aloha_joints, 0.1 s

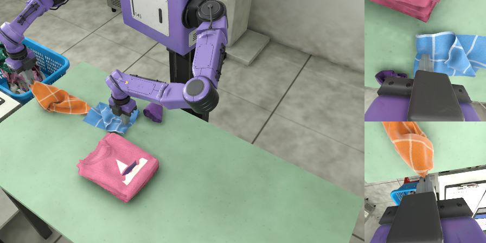R joints 58 53 121 94 -69 -118 -23, 533 -289 924, 0 0 -100, 99 15 0, 2. L joints 73 36 77 115 -86 -90 121, 374 78 814, 0 -1 -100, 20 -98 1, 0. Torso joints 782. Base. Camera 878 828 1835, -48 -43 -76, -66 75 0
[1.271, 0.633, 1.345, 2.000, -1.509, -1.562, 2.112, 0.00, 1.018, 0.916, 2.109, 1.647, -1.200, -2.058, -0.401, 0.02, 0.782, 0.000, 0.000, 0.000]

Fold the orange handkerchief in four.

[1.267, 0.632, 1.342, 1.995, -1.512, -1.560, 2.109, 0.00, 1.039, 0.912, 2.102, 1.649, -1.178, -2.078, -0.381, 0.00, 0.782, 0.000, 0.000, 0.000]
